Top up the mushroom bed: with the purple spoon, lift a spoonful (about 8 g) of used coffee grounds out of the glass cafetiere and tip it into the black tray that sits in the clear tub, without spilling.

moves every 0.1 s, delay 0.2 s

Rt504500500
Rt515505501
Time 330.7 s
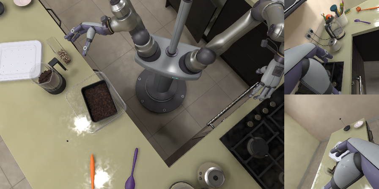C575 R429707362437531429431520570106t516488636i528615637m505616638r482616634 L630725324500600500530500595105t517512636i528385637m505384638r482384634

Rt515516503
Rt512528504
Rt508530502
Rt507532498
Rt507531495
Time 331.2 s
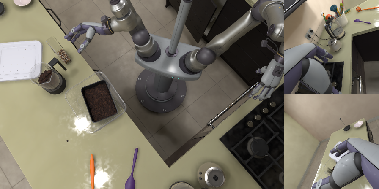C575 R429707362437531429431520570086t534513640i528615637m505616638r482616634 L630725324500600500530500595105t517512636i528385637m505384638r482384634

Rt505531492
Rt503529489
Rt502528486
Rt500526483
Rt498524481
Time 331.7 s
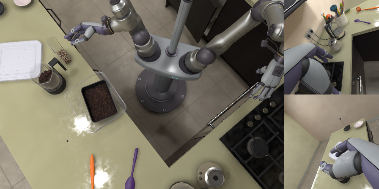C575 R429707362437531429431520570039t541560628i528615637m505616638r482616634 L630725324500600500530500595105t517512636i528385637m506384638r482384634

Rt497521480
Rt499514483
R501501498500499501500t507507488
R502502495501498502500t509503492
R505505490503497503500t509502493
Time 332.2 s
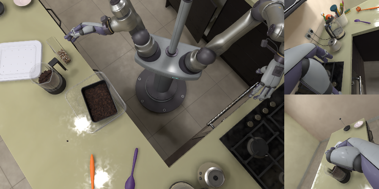C575 R429707361437531429431519569010t543589601i528615637m505616638r482616634 L630725324500600500530500595105t517512636i528385637m506384638r482384634

R508507484505495505500t508502493
R511511477506492507500t506502494
R514515473507490509500t504503494
R517517470508489510500t502503494
R518519468509488510500
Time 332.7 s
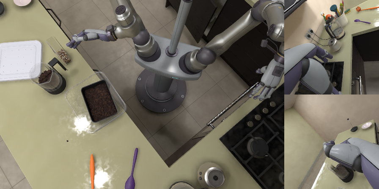C575 R434712352442531424422505562006t555593590i528615637m506616638r482616634 L630725324500600500530500595105t517512636i528385637m505384638r482384634

R518520467509487510500t500501497
R518521467509487511500t499500498
R518522468509487511500
R518523468510488510500t499500499
R518524468510488510500t498500499
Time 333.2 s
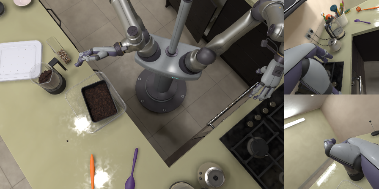C575 R444723334454533418411479541004t555595585i528615637m505616638r482616634 L630725324500600500530500595105t517512636i528385637m505384638r482384634

R518524468509487510500
R518524468509487510500
R519525467509488511500t499500499
R518526467509488510500
R518526468509487510500
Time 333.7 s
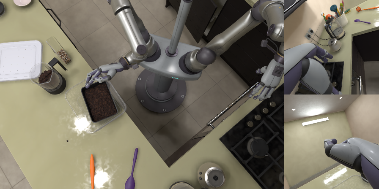C575 R455737316466541415411456514004t553595584i528615637m505616638r482616634 L630725324500600500530500595105t517512636i528385637m505384638r482384634

R518527468509487510500t501500501
R519528467509488510500
R518528467509488510500
R519529467510487511500
R519529468510487510500t501500500
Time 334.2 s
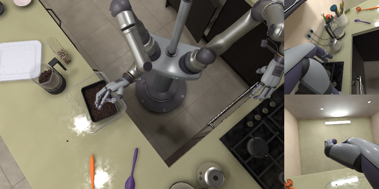C575 R465752298477550416421440485004t554595584i528615637m505616638r482616634 L630725324500600500530500595105t517512636i528385637m506384638r482384634

R519531466509488510500
R518531467509488510500
R519532466509487510500
R519532467509487510500
R519533466509487510500
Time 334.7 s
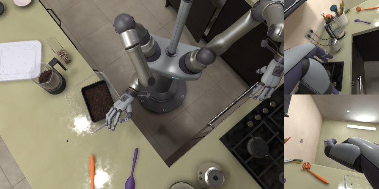C575 R476770280486561422441432457004t555595584i528615637m505616638r482616634 L630725324500600500530500595105t517512636i528385637m506384638r482384634

R518533467508488510500
R519535467509488510500
R519535468509488510500
R516535469508489509500
R513534471506490508500
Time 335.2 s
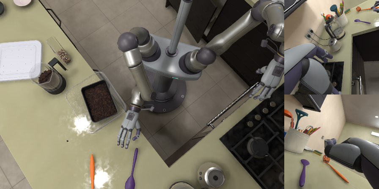C575 R487789263490572431467432434004t555595584i528615637m506616638r482616634 L630725324500600500530500595105t517512636i528385637m505384638r482384634

R511532474505492507500
R507528479503495504500
R503522485501497502500
R501515490
R501508494t499500500
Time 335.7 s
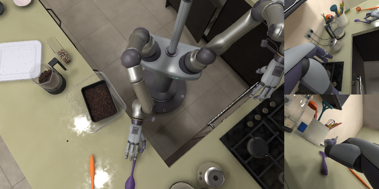C575 R492806250491576436483436425004t555595584i528615637m506616638r482616634 L630725324500600500530500595105t517512636i528385637m505384638r482384634

R500504497500500500500
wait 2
R500500500
R500501499
R501503499
R501504499
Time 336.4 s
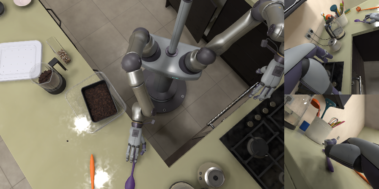C575 R492808249491576436484436425004t554594584i528615637m506616638r482616634 L630725324500600500530500595105t517512636i528385637m505384638r482384634

R501505499500501500500
R501505498
R501505499
R500504500
R500505500t499500499
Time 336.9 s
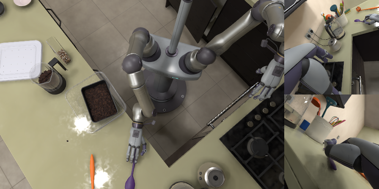C575 R492811248490576436483436425004t554594584i528615637m506616638r482616634 L630725324500600500530500595105t517512636i528385637m506384638r482384634

R500506500
R500506500
R500505500
R500505500
R500505500t499500499
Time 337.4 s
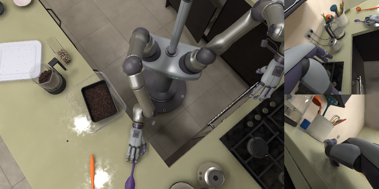C575 R492814248490576436483436425004t553594583i528615637m506616638r482616634 L630725324500600500530500595105t517512636i528385637m506384638r482384634

R500505500
R500506500
R500499500
Rt501500501m500499500
Rt502500502m500498501
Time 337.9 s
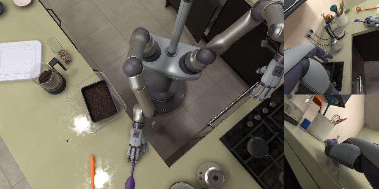C575 R492815248490576436483435426006t552594582i529617637m505617638r482616634 L630725324500600500530500595105t517512636i528385637m506384638r482384634

Rm500499500
hold
hold
hold
hold
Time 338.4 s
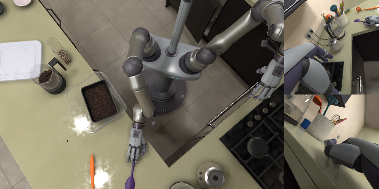C575 R492815248490576436483435425005t554594584i528616637m505616638r482616634 L630725324500600500530500595105t517512636i528385637m506384638r482384634

R499501500501501501500
R499501502501501502500
R500501505501500503500
R501501510501500503500m500499501
R503501515501500503500
R503501521
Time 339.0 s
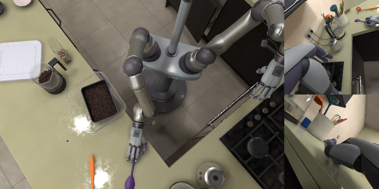C575 R492815250487577437485436425005t554594584i529616637m506616638r482616634 L630725324500600500530500595105t517512636i528385637m505384638r482384634

R504501525
R505501526
R505501526m500498499
R505501526
R505501524m500497499
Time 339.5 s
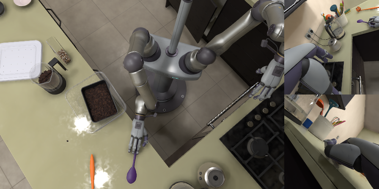C575 R494815263485576437486435425005t554594584i529616637m505616638r482616634 L630725324500600500530500595105t517512636i528385637m505384638r482384634

R505501522
R504501520
R503501517m500499501
R502501514m500500502
R502501509m500499502
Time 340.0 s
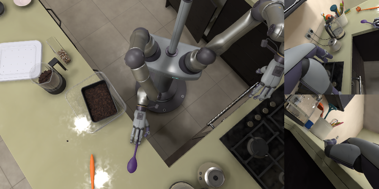C575 R496815275485576437486435425005t554594584i529616637m505615637r482616634 L630725324500600500530500595105t517512636i528385637m506384638r482384634

R501501505m500499502
Rm500499501
R500501501m500499500
Rm500499499
Rm500502498
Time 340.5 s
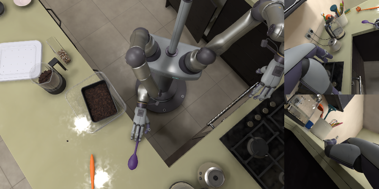C575 R497815278485576437486435425005t554594584i529617637m506616639r482616634 L630725324500600500530500595105t517512636i528385637m505384638r482384634

Rm500503497
hold
R500500499m500500499
R500497499m500498501
R500492500m500498502
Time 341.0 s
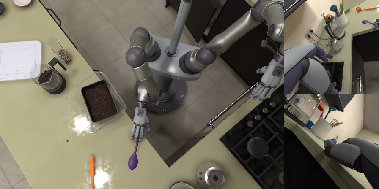C575 R497815278485577437486436425007t554594584i529617637m505618636r482616634 L630725324500600500530500595105t517512636i528385637m505384638r482384634

R499485501500501500500
R497481501499501499500m500499501
R496481503499501499500t499500499
R495485504500501499500
R495491504500502499500
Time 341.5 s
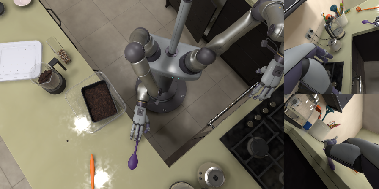C575 R496808279485576437485435425005t554594584i528615637m505616638r482616634 L630725324500600500530500595105t517512636i528385637m505384638r482384634

R495496504500502499500
R497500502500501499500
R498503501t499500499
hold
hold
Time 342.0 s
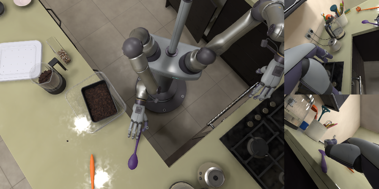C575 R494806280485577438482436425005t553594583i528615637m506616638r482616634 L630725324500600500530500595105t517512636i528385637m506384638r482384634

hold
Rm500490501
Rt501500501m500487501
Rt502500501m500487501
Rt502500501m500487500
Rt501500501m500487499
Rm500487499
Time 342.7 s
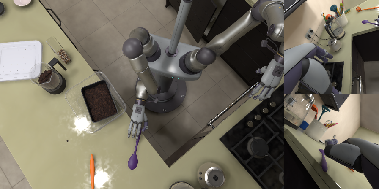C575 R494806280485577438482436426000t553594583i528615637m506602639r482616634 L630725324500600500530500595105t517512636i528385637m506384638r482384634

Rm500489499
hold
hold
hold
R500502500
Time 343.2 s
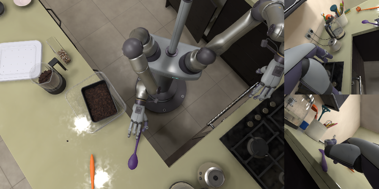C575 R494806280485577437482436426000t554594584i528615637m506585638r482616634 L630725324500600500530500595105t517512636i528385637m505384638r482384634

R500504500
R500507500
R500508500
R501508499
R503508499
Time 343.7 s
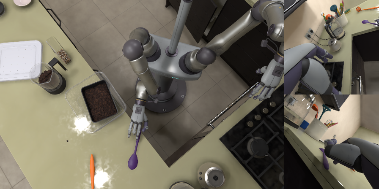C575 R494808280485577437482436425000t554594584i528615637m505585638r482616634 L630725324500600500530500595105t517512636i528385637m506384638r482384634

R509505498500498500500
R515502496500497500500
R521501494500496500500
R525501493500495500500
R526500491500494500500
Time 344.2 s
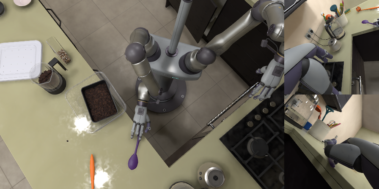C575 R500811278488577437485436425000t554594584i528615637m505585638r482616634 L630725324500600500530500595105t517512636i528385637m505384638r482384634

R527500488500494500500
R525500486500495500500
R524500485500496499500
R523500483500496499500
R522499481500496500500
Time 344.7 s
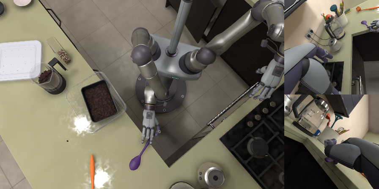C575 R514811272494577436492436424000t554594584i528615637m505585638r482616634 L630725324500600500530500595105t517512636i528385637m505384638r482384634

R520499479500496500500
R518500478500497500500
R516500478500497500500
R514500479
R511500482499498500500
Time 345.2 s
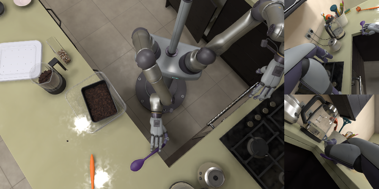C575 R525811261498577436497436423000t554594584i528615637m505585638r482616634 L630725324500600500530500595105t517512636i528385637m505384638r482384634

R509499485
R505499489500499500500
R503500494
R501500497
hold
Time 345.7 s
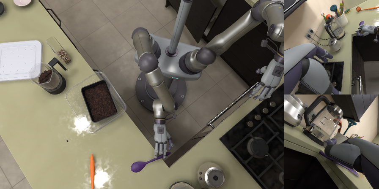C575 R529811253499577436499436423000t554594584i528615637m506585638r482616634 L630725324500600500530500595105t517512636i528385637m506384638r482384634

hold
hold
R499498503499499500500t507482520i499495501m500495500r500495500
R497496507498499499500t496458541i499489501r501489500
R494493511497498499500t465436548i499487500m500495500r501488500
R493491514495497499500t457446533i499489500r501489500
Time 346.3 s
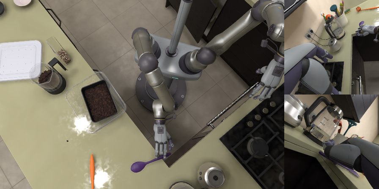C575 R529810255500576435499435424001t560578604i528610638m506581638r483611634 L630725324500600500530500595105t517512636i528385637m506384638r482384634

R494490514493495499500t466465513i499489500r501488500
R496491512490494499500t486476502i499488500r501488500
R499494506488493498500t496483500i499489500r501489500
R502496501487491497500t499494500i499489500r501488500
R504497498486490497500t499506500i499488500r501488500
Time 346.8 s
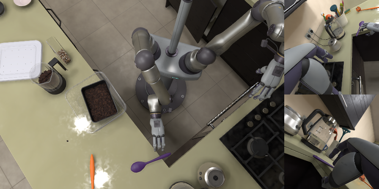C575 R527805260508565425504424435053t517516637i526590638m506579638r485592634 L630725324500600500530500595105t517512636i528385637m506384638r482384634

R505498496486490498500t500502500i500499500m500499500r501491500
R506500492485490498500t501512498i500495499m500496499
R506502488486491497500t500503500i500497500m500501500
R506505485487492497500t500504500m500501500
R507506484489492498500t500505500i500497500m500499500
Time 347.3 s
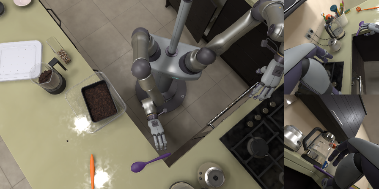C575 R530803256525544414510410458039t517523636i525580638m505577637r486580634 L630725324500600500530500595105t517512636i528385637m506384638r482384634

R505506487492494499500t501516497i499492498m500496499
R503504492495497499500t500501500i500500499m500501500
R501501496497499499500t499496501i500502501
Ri500504501m500503501
hold
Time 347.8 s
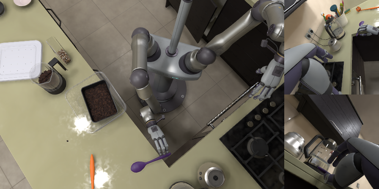C575 R533805251534531411511405471033t517528636i525577637m506578637r486580634 L630725324500600500530500595105t517512636i528385637m506384638r482384634

hold
R501501497t500504500i500497500m500497500r500497500
R502502494t500506500i500495500m500495500r500494500
R504504490t500506500m500495500
R505504488t500505500i500495500m500495500r501494500
R504504490t500505500i500495500m500495500r501494500
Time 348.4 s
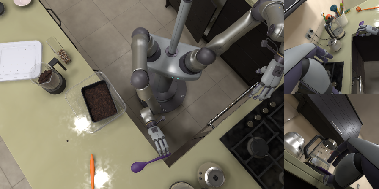C575 R534805249534531411510405471030t516529637i525575638m505575638r486576634 L630725324500600500530500595105t517512636i528385637m506384638r482384634

R503502494t500504500i500495500m500495500r501494500
R501501497t500505500i500495500m500495500r501494500
Rt500505500i500495500m500495500r501494500
Rt500505500i500495500m500495500r501494500
Rt500505500i500495500m500495500r501494500
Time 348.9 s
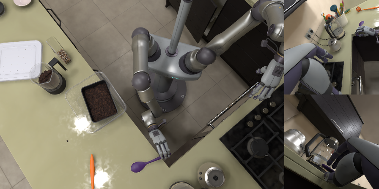C575 R535807245534531411510405471015t517536637i524568638m505568638r487567634 L630725324500600500530500595105t517512636i528385637m505384638r482384634

Rt500505500i500495500m500495500r501494500
Rt500500499i500495500m500495500r500499500
Ri500499500m500495500r500500499
Rt501514496i500494498m500498499r500496498
Rt502526491i499489495m500496497
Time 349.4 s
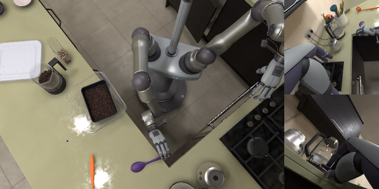C575 R535807245534531411511405471007t516538638i523561638m505561638r487561635 L630725324500600500530500595105t517512636i528385637m506384638r482384634

Rt504534486i499484493m500493495r500496498
Rm500491495r500495498
hold
Rt503530487
hold
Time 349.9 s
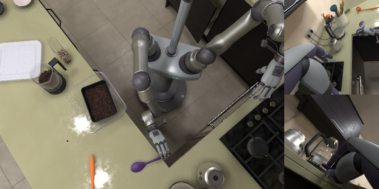C575 R535807245534531411511405471003t517541637i523561638m506561638r487561634 L630725324500600500530500595105t517512636i528385637m506384638r482384634

hold
R500497500
R500492500
R498484500
R496477501500501499500
R490468503500503498500i499482492r500495498
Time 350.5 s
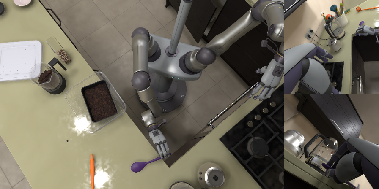C575 R535803245534531411511405471003t517542637i523561638m505561638r487560634 L630725324500600500530500595105t517512636i528385637m506384638r482384634

R484462506500504496500
R476460510499506495500
R471460513498507494500
R467461515498508494500
R465462517498508493500
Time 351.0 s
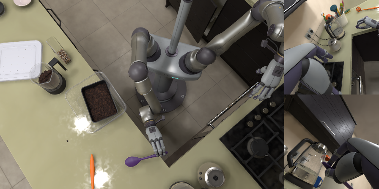C575 R525783249529527408501404472002t518543637i523563638m505561638r488558633 L630725324500600500530500595105t517512636i528385637m506384638r482384634

R465464518498508492500
R464465519498509492500
R462466520498509492500t501528488i498480491
R462468520497509491500
R462469521497509491500
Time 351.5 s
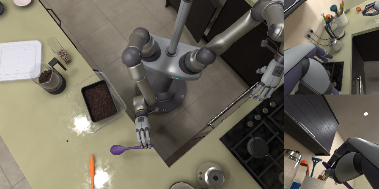C575 R504763259517521404482404476002t518543637i523563638m505560638r488558633 L630725324500600500530500595105t517512636i528385637m506384638r482384634

R463470522497509491500
R461470523497510490500
R460471524497510490500
R461473524497509490500t500528488
R461473524496509490500
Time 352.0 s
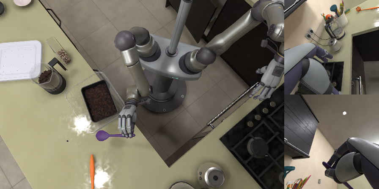C575 R482747271503513401462409487002t518543637i523562638m506560638r488558633 L630725324500600500530500595105t517512636i528385637m506384638r482384634

R461474525496510490500
R459474526495510489500
R460475527495510489500
R459476527495510489500
R460477527495510489500
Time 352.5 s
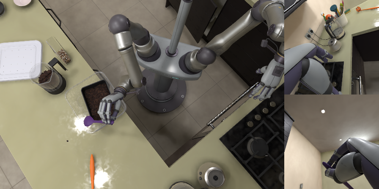C575 R460732285487506401443418502002t518543637i523562638m505560638r488558633 L630725324500600500530500595105t517512636i528385637m506384638r482384634

R460478527495510490500
R460478529494510489500
R459478529493510489500t499527488
R460479528494510489500
R460479529494510489500
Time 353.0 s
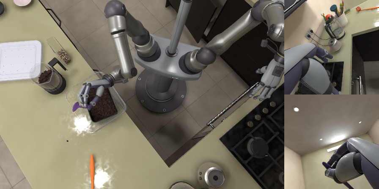C575 R437720300470500404429433522002t518543637i523562638m506560638r488558633 L630725324500600500530500595105t517512636i528385637m505384638r482384634

R461480529493509489500
R460480531492509489500
R461481531493509490500
R461482531492509489500
R461483532492509489500
